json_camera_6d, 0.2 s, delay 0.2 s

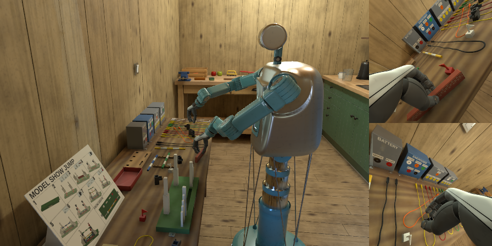R 53 -16 1925, 1 95 30, -60 -23 76, 20, tips 15 29 124, 21 64 126, 4 64 126. L 99 176 1713, 1 96 29, 93 10 -34, 9, tips 15 -33 124, 21 -57 125, 4 -58 125. Base. Camera 725, -1 -95 -30
{"right": {"position": [0.053, -0.016, 1.925], "rotation": [-0.799, 0.186, -0.571, -0.601, -0.234, 0.764], "gripper": 0.020, "thumb": [0.015, 0.029, 0.124], "index": [0.021, 0.064, 0.126], "middle": [0.004, 0.064, 0.126]}, "left": {"position": [0.099, 0.176, 1.713], "rotation": [0.356, -0.274, 0.894, 0.935, 0.097, -0.342], "gripper": 0.009, "thumb": [0.015, -0.033, 0.124], "index": [0.021, -0.057, 0.125], "middle": [0.004, -0.058, 0.125]}, "base": [0.000, 0.000, 0.000]}

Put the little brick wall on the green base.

{"right": {"position": [0.053, -0.016, 1.925], "rotation": [-0.799, 0.186, -0.571, -0.601, -0.235, 0.764], "gripper": 0.021, "thumb": [0.015, 0.029, 0.124], "index": [0.021, 0.065, 0.126], "middle": [0.004, 0.065, 0.126]}, "left": {"position": [0.098, 0.147, 1.703], "rotation": [0.356, -0.274, 0.894, 0.935, 0.097, -0.342], "gripper": 0.000, "thumb": [0.017, -0.051, 0.118], "index": [0.020, -0.045, 0.121], "middle": [0.004, -0.052, 0.122]}, "base": [0.000, 0.000, 0.000]}
